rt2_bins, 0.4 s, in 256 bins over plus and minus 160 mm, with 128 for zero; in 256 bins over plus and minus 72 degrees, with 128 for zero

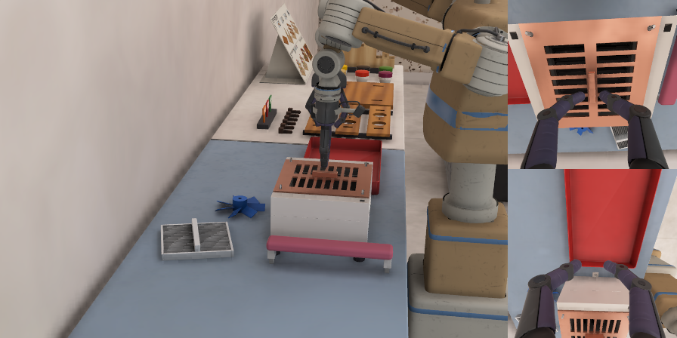R 363 -288 955, 0 0 -100, -100 0 0, 34, tips 0 -25 146, 0 25 147. L 346 -3 948, 0 0 -100, 1 100 0, 22, tips 0 19 146, 0 -19 147. Base. Camera 219 1773 1576, 16 -93 -35, -99 -17 0

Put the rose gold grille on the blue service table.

0 128 128 128 128 128 128 188 128 128 128 128 128 128 128 127 115 128 128 128 211 128 128 128 128 128 128 128 128 128
